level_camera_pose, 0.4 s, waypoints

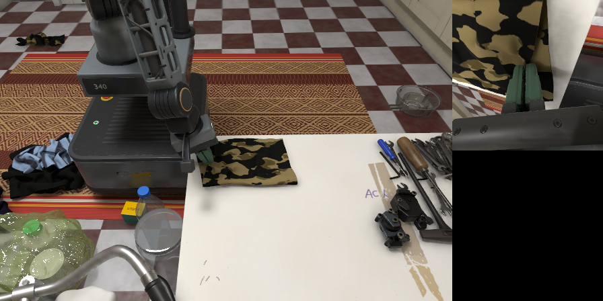R -55 556 508, 32 94 6, -93 33 -17, 2. Camera 983, -1 73 69, 100 1 0
R486639377532594506407533483002

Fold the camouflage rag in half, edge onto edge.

R486640377534594507408535482002
